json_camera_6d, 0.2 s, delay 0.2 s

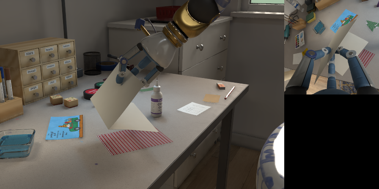R -43 -32 764, -72 64 26, 66 53 54, 4, tips 0 -10 146, 9 5 146, -8 5 147. Camera 379, 0 -95 -32
{"arm": {"position": [-0.043, -0.032, 0.764], "rotation": [-0.213, -0.558, 0.802, 0.658, 0.525, 0.540], "gripper": 0.004, "thumb": [0.000, -0.010, 0.146], "index": [0.009, 0.005, 0.146], "middle": [-0.008, 0.005, 0.147]}}

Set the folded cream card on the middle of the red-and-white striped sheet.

{"arm": {"position": [-0.019, 0.012, 0.808], "rotation": [-0.235, -0.553, 0.800, 0.657, 0.516, 0.549], "gripper": 0.003, "thumb": [0.000, -0.009, 0.146], "index": [0.009, 0.005, 0.146], "middle": [-0.008, 0.004, 0.147]}}
